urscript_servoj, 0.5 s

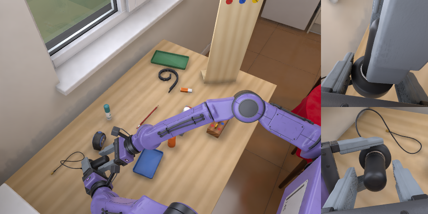R joints 107 -1 42 60 -15 -6 157, 716 97 132, 59 60 -54, 67 -74 -10, 56. L joints 116 -8 -5 76 148 -44 -16, 750 128 102, 81 -45 -37, -51 -25 -82, 64. Torso joints 703. Base. Camera 310 335 970, 35 -53 -78, -83 -56 1
servoj([1.8687, -0.0261, 0.7414, 1.0462, -0.2634, -0.1044, 2.7350]) # right
rq_move(102) # right
servoj([2.0174, -0.1315, -0.0790, 1.3224, 2.5818, -0.7664, -0.2820]) # left
rq_move(81) # left
set_torso([0.703])
set_base([0.000, 0.000, 0.0000])

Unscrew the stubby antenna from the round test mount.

servoj([1.8730, -0.0252, 0.7396, 1.0516, -0.2609, -0.1040, 2.7359]) # right
rq_move(195) # right
servoj([2.0201, -0.1345, -0.0802, 1.3289, 2.5955, -0.7713, -0.2957]) # left
rq_move(108) # left
